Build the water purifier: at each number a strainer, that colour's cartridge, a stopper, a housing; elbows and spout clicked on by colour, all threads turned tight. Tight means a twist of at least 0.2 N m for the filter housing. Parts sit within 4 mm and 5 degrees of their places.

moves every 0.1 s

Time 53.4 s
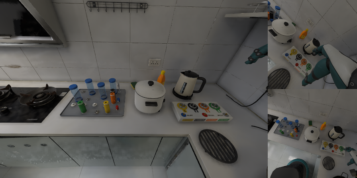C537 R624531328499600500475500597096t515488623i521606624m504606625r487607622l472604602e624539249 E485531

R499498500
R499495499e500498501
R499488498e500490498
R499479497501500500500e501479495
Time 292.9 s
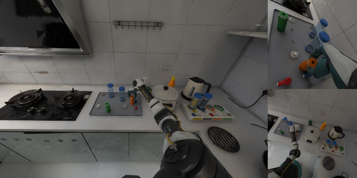C536 R501641414500600500419500558027t515525624i524567626m506568625r491540560l479540555e546603326 E455534

R500469499i498486496r500501497l500501498
R500464498t503526492l500501498
R500454499
R500445498r499501498l500501498
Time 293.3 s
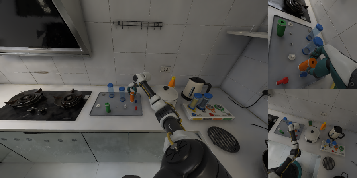C536 R501629414500600500419500558027t515525624i524567625m506568625r491541558l479541552e547599328 E455534

R500440498
R500438498
R500438498
R500439498r500502500
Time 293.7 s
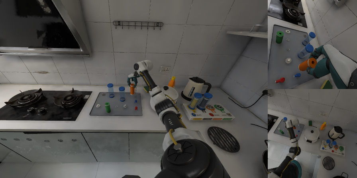C536 R501606414500600500419500558027t515525624i524567625m506568625r490542556l478541551e545591333 E455534

R500439498
R500440498
R499445498
R500455498
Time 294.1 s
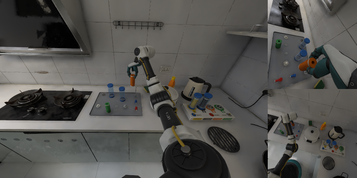C536 R501584414500600500419500558027t515525624i524567625m506568625r490543556l478541551e537581338 E455534

R500473498
R501488498
hold
hold
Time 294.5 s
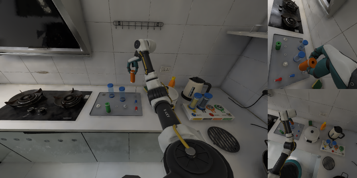C536 R501578414500600500419500558027t515525624i524567625m506568625r490543556l478541551e533577339 E455534

hold
B500499497
B502495490
R500498498 B503490478
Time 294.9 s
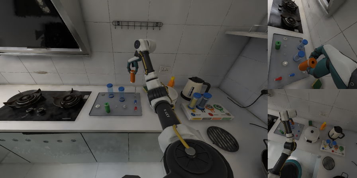C535 R501577414500600500419500558027t515525624i524567625m506568625r490543556l478541551e534577340 E455534

B505485466
B506480455
B508475446
B508470436
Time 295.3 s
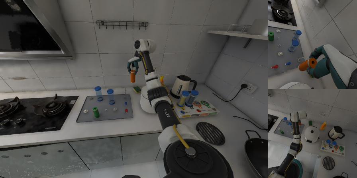C536 R501578414500600500419500558027t515525624i524567625m506568625r490543556l478541551e534577340 E455534

B509467429
B509466425
B510464420
B509464420
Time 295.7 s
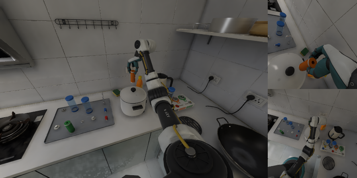C536 R501578414500600500419500558027t515525624i524567625m506568625r490543556l478541551e538577340 E455534

B509464420
B509464421
B509466425
B509469431
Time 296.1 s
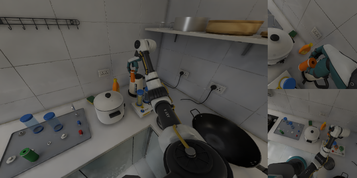C536 R501578414500600500419500558027t515525624i524567625m506568625r490543556l478541551e534577339 E455534

Rt502526492 B508472438
B507476447
R499497497 B506481458
B504486469
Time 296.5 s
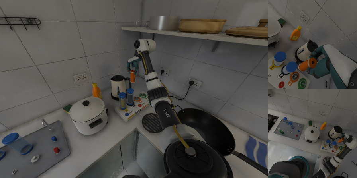C536 R500578413500600500419500558027t515525624i524567625m506568625r490543556l478541551e533577339 E455534

B503491480
B501496491
hold
hold
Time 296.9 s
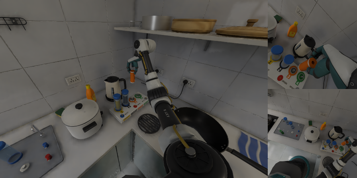C536 R500578413500600500419500558027t515525624i524567625m506568625r490543556l478541551e533577339 E455534

hold
hold
hold
hold
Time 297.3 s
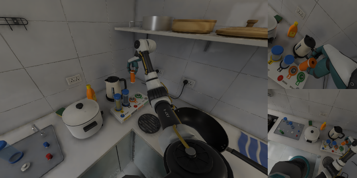C536 R501578414500600500419500558027t515525624i524567625m506568625r490543556l478541551e533577339 E455534

hold
hold
R500510499
R500523501500499500500
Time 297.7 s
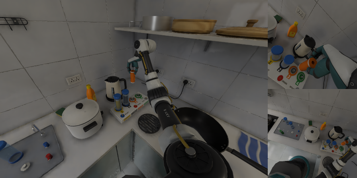C536 R501579414500600500419500558027t515525624i524567625m506568625r490543556l478541551e534577339 E455534

R501539503500498500500
R501547504500497500500
R501552504500497500500
R500553504500497500500
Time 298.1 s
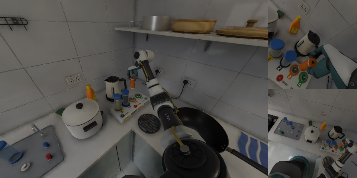C536 R501596416500600499417500556027t515525624i524567625m506568625r490543556l478541551e539585336 E455534

R500553504501497500500
R500551504501497500500
R500542503
R500530502500498500500
